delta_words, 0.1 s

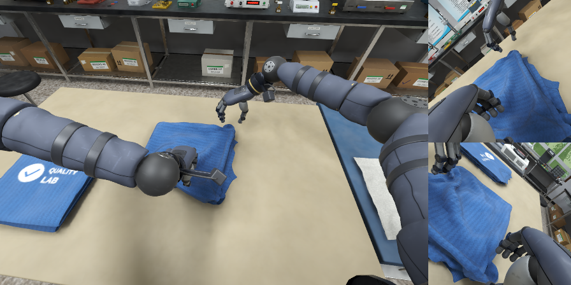R 65 463 520, -4 100 0, -99 -4 11, 48, tips 15 16 125, 21 78 126, 4 78 126, -13 79 122, -28 80 109. L -68 461 287, 0 100 7, -11 7 -99, 41, tips 15 -19 125, 21 -75 125, 4 -75 125, -13 -76 121, -28 -78 110. Base. Head -7 49. Camera 546, 0 75 66, 100 0 0

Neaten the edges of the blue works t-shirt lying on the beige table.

R right 0 open 1t500500500i500500500m500501500r500500500l500500500 L right 18 down 1 near 8 open 1t500500500i500500500m500500500r500500500l500500500 B500500500 E500500
